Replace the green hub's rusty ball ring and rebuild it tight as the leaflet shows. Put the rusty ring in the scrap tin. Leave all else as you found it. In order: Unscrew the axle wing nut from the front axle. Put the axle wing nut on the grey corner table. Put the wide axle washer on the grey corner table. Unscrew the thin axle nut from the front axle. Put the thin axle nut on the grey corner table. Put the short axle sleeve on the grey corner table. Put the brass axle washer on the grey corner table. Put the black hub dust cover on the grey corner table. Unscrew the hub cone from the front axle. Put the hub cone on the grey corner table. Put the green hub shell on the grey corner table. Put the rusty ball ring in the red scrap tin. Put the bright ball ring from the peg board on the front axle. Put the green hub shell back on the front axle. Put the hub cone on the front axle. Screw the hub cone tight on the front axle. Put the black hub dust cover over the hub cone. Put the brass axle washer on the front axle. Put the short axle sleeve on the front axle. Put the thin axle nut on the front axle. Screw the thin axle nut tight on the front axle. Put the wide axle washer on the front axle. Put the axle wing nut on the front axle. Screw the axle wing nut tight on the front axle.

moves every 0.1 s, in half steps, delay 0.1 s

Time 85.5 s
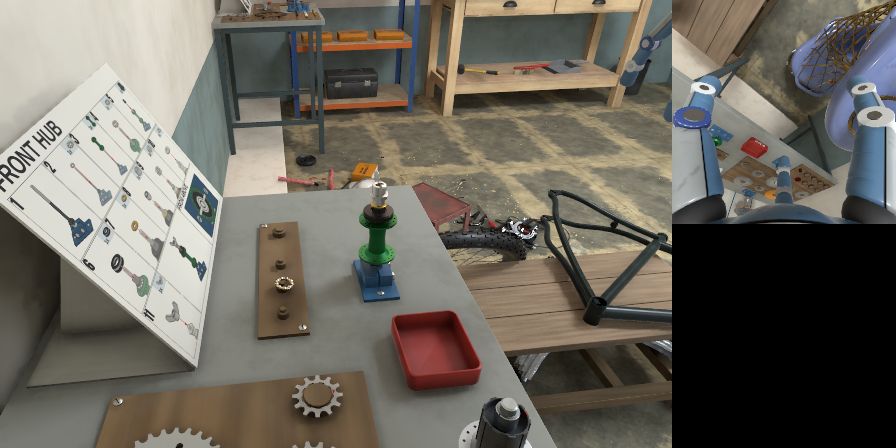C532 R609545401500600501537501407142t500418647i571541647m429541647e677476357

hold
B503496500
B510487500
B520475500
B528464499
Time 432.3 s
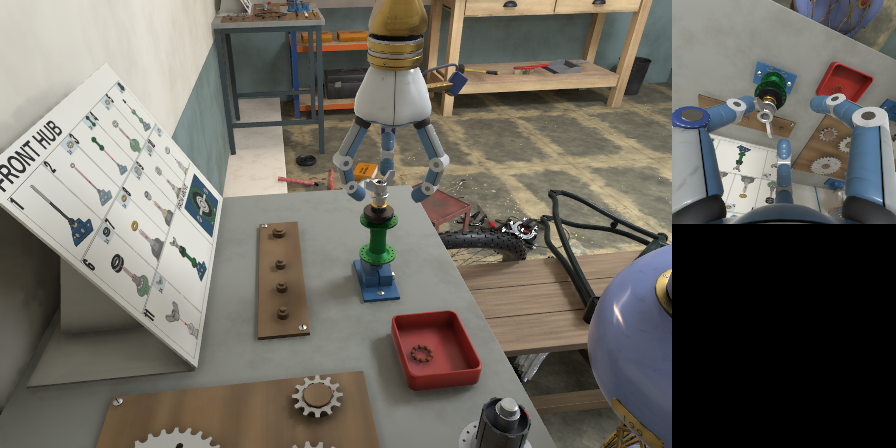C532 R516569386500600500494500400067t500457643i535521643m464520643e590474384

R506500461
R492500460t500502500
R478500468t500504500
R469500478500498500500t500505499
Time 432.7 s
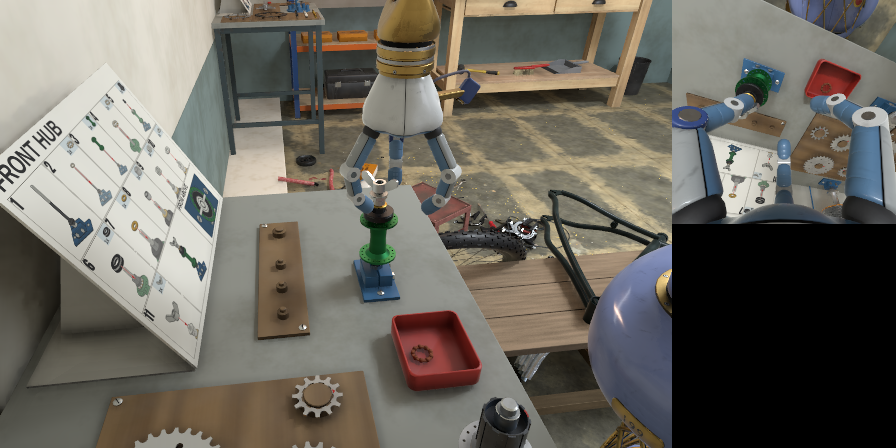C532 R517569378500600500494500400069t500454644i535521643m464520643e591472380

R462500492t500506499
R458500504t500506499
R465500521
R474500532
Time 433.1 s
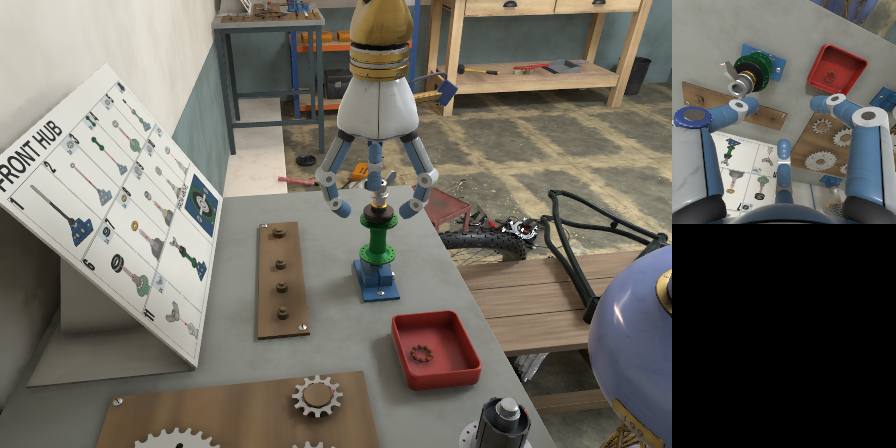C532 R510569377500600500495500400065t500461643i535521643m464520643e585475383

R490500539e497514525
R506500541t500497500
R521502535
R531500524t500495501
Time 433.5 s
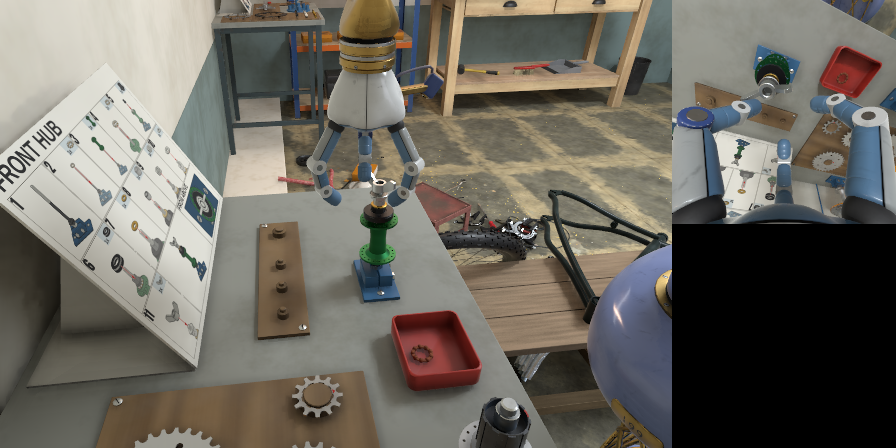C532 R508569385500600500495500400063t500463642i535521643m464520643e584477387

R539500510
R540500497t500496501
R535500481
R526500470499498498500
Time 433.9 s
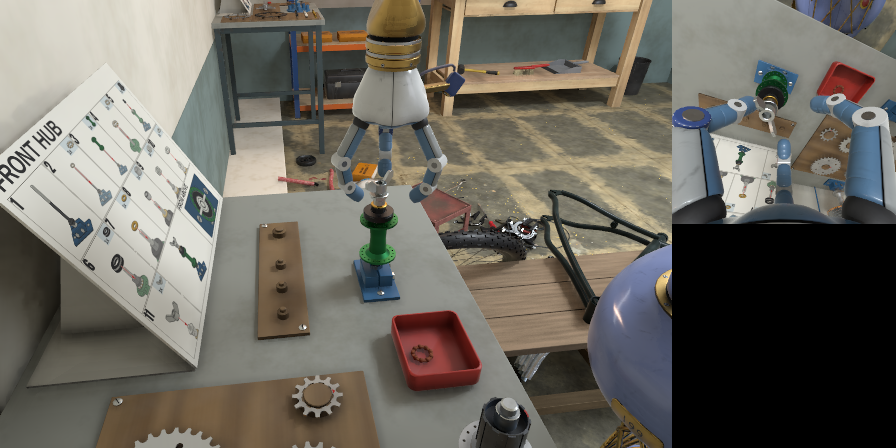C532 R516569386499600500495500400067t500458643i535521643m464520643e590475385

R511498463t500501500
R497500462
R483500464t500504499
R473500470
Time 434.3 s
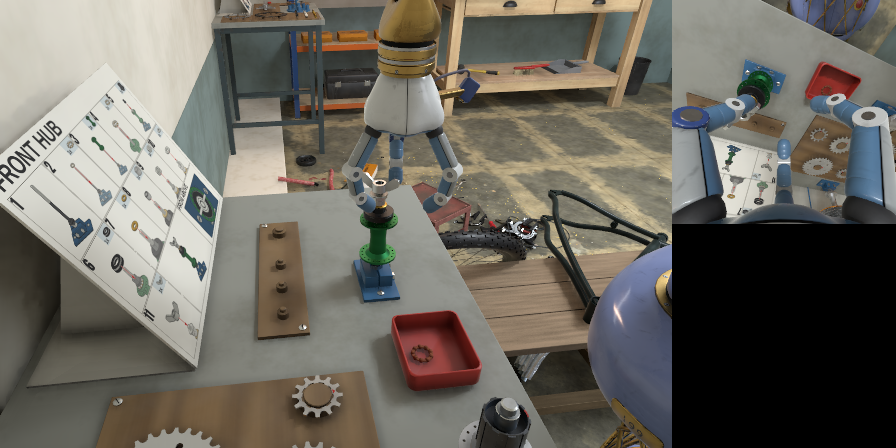C532 R517569379500600500496500400068t500456644i535521643m464520643e592472380

R479500485t500505499
R491500495t500505499
hold
hold
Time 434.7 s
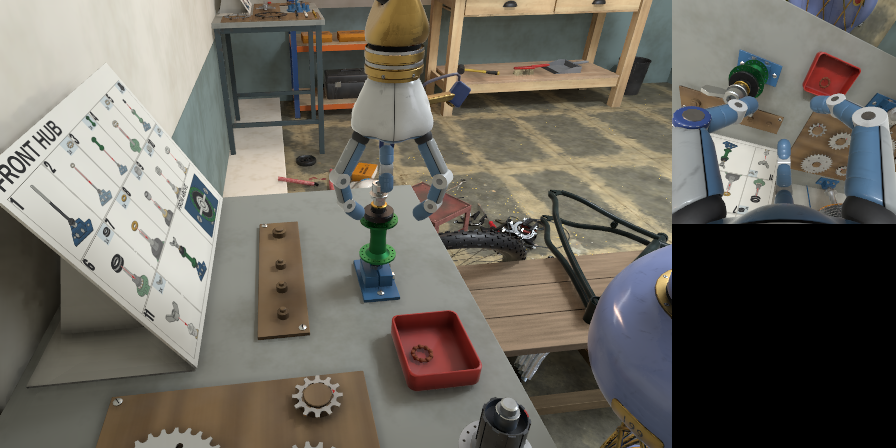C532 R514569376500600500496500400065t500460643i535521643m464520643e588474381

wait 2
R498498501
R496498502
hold
Rt500500501
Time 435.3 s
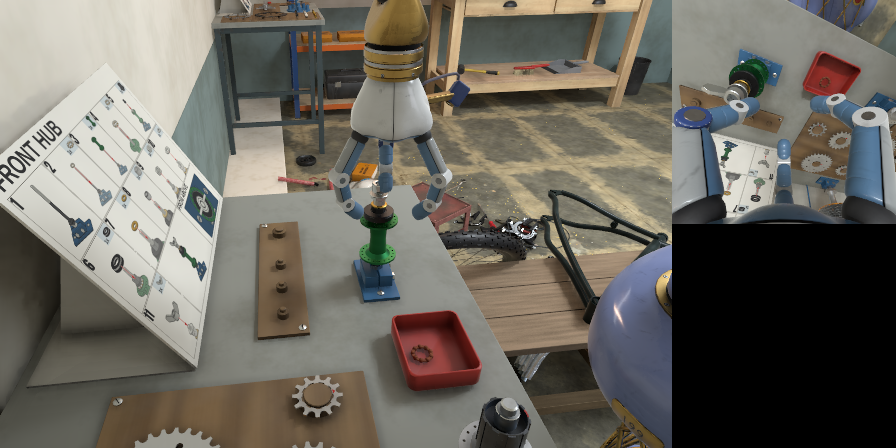C532 R514569376500600500496500400064t500461642i535521643m464520643e588474381

hold
Rt500499501
R490500502t500498500
R476502504
R466502512
